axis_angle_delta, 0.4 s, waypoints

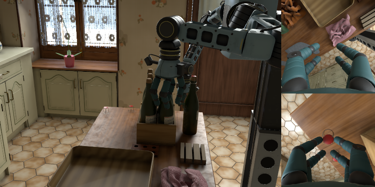R 273 -358 70, 0 -1 -100, 48 88 0, 25, tips 18 -20 131, 19 21 131, -19 13 129, -19 -14 129. L 308 438 393, 0 0 -100, -52 -85 0, 38, tips 19 27 131, 19 -27 131, -19 -27 131, -19 26 131. Base. Camera 245 1291 724, 16 -93 -34, -98 -17 1

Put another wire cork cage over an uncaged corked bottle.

right position: 1.1 3.9 16.6; rotation: 0.02 0.01 1.00 10.5; gripper: 1.1; thumb: 0.0 0.4 -0.2; index: 0.0 -0.8 -0.2; middle: 0.0 0.0 0.0; ring: 0.0 0.0 0.0
left position: 0.0 0.0 0.0; gripper: 3.8; thumb: 0.0 0.0 0.0; index: 0.0 -0.1 0.0; middle: 0.0 0.0 0.0; ring: 0.0 0.0 0.0
